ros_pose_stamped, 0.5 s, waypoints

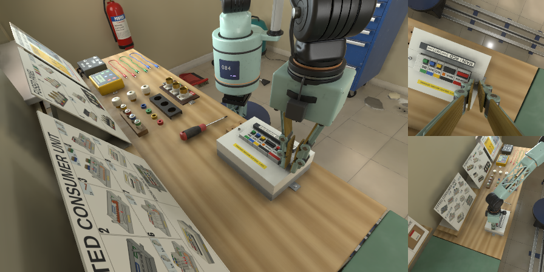R 870 460 94, 1 0 -100, 24 97 0, 13. Base. Camera 1275 465 534, -63 -39 -67, -44 89 -10
pose: {position: {x: 0.8703, y: 0.4598, z: 0.0938}, orientation: {x: 0.122, y: 0.993, z: 0.001, w: 0.003}}
gripper: {position: 0.0127}
base: {forward: 0.0000, left: 0.0000, turn_left: 0.000}

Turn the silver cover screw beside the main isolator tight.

pose: {position: {x: 0.8691, y: 0.4674, z: 0.0938}, orientation: {x: -0.283, y: 0.959, z: -0.001, w: -0.001}}
base: {forward: 0.0000, left: 0.0001, turn_left: 0.000}
